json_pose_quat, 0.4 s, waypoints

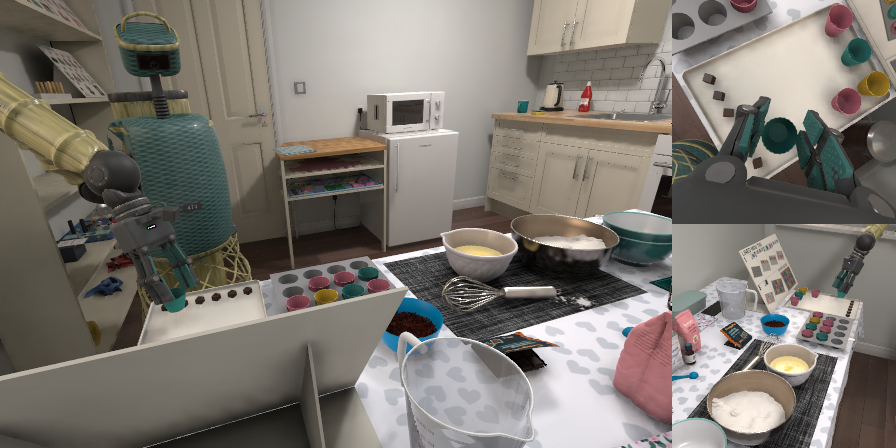R 726 -163 90, 37 19 -91, 45 -89 0, 46. Base. Camera 1374 -229 424, -77 53 -37, 58 81 -5
{"arm": {"position": [0.726, -0.163, 0.090], "rotation": [0.050, -0.950, -0.227, -0.208], "gripper": 0.046}, "base": [0.000, 0.000, 0.000]}

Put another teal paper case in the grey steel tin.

{"arm": {"position": [0.774, -0.028, 0.101], "rotation": [0.049, -0.950, -0.227, -0.208], "gripper": 0.044}}
